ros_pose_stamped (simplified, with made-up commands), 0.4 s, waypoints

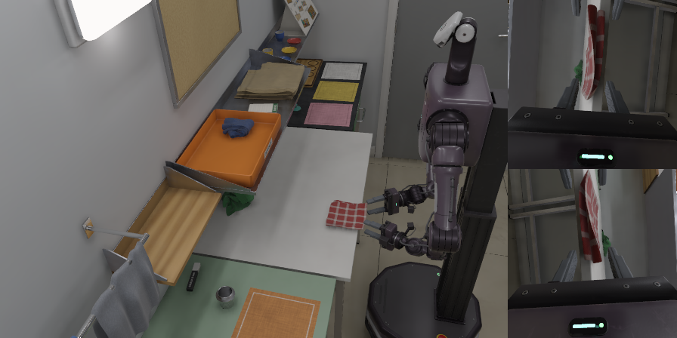R 287 -14 9, 90 43 -10, 11 0 99, 50. L 287 109 7, 89 -44 -10, -11 0 -99, 42. Base. Camera 258 1483 1324, 27 -76 -59, -96 -28 -8
right_pose: {position: {x: 0.2873, y: -0.0142, z: 0.0092}, orientation: {x: 0.409, y: 0.619, z: 0.576, w: 0.343}}
right_gripper: {position: 0.0501}
left_pose: {position: {x: 0.2875, y: 0.1093, z: 0.0065}, orientation: {x: -0.405, y: 0.620, z: -0.579, w: 0.341}}
left_gripper: {position: 0.0424}
base: {forward: 0.0000, left: 0.0000, turn_left: 0.000}

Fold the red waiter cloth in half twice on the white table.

right_pose: {position: {x: 0.3012, y: -0.0069, z: 0.0070}, orientation: {x: 0.409, y: 0.620, z: 0.576, w: 0.342}}
left_pose: {position: {x: 0.3020, y: 0.1014, z: 0.0044}, orientation: {x: -0.405, y: 0.621, z: -0.579, w: 0.340}}
base: {forward: 0.0000, left: 0.0001, turn_left: 0.000}
